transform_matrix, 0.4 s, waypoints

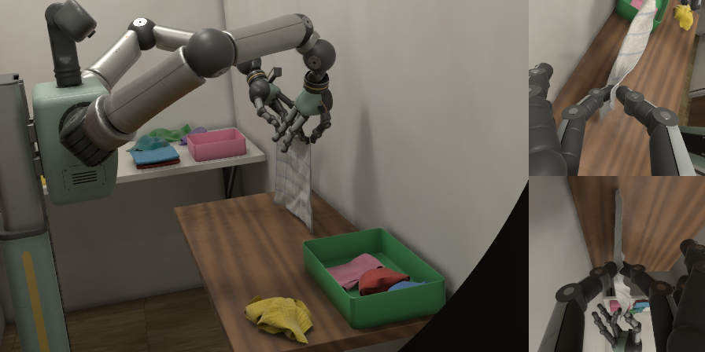R 609 -186 267, -1 41 -91, -100 -3 0, 0, tips 0 -8 146, 23 77 145, 0 7 148, -23 84 143. L 602 51 267, 8 -74 -67, -94 -28 20, 0, tips 0 8 146, 23 -78 145, 0 -7 149, -23 -87 141. Base. Camera -3 -1859 686, 27 92 -27, 95 -30 -9
right matrix: 0.025 -1.000 -0.014 0.609 -0.912 -0.028 0.409 -0.186 -0.409 0.002 -0.912 0.267; gripper: 0.000; thumb: 0.000 -0.008 0.146; index: 0.023 0.077 0.145; middle: 0.000 0.007 0.148; ring: -0.023 0.084 0.143
left matrix: 0.339 -0.937 0.082 0.602 -0.611 -0.285 -0.739 0.051 0.716 0.200 -0.669 0.267; gripper: 0.000; thumb: 0.000 0.008 0.146; index: 0.023 -0.078 0.145; middle: 0.000 -0.007 0.149; ring: -0.023 -0.087 0.141
base: 0.000 0.000 0.000

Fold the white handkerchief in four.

right matrix: 0.028 -1.000 -0.007 0.606 -0.909 -0.028 0.417 -0.188 -0.417 -0.006 -0.909 0.254; thumb: 0.000 0.003 0.141; index: 0.023 0.078 0.145; middle: 0.000 -0.010 0.140; ring: -0.023 0.090 0.139
left matrix: 0.359 -0.931 0.062 0.599 -0.615 -0.286 -0.735 0.051 0.702 0.226 -0.675 0.254; thumb: 0.000 -0.003 0.141; middle: 0.000 0.012 0.140
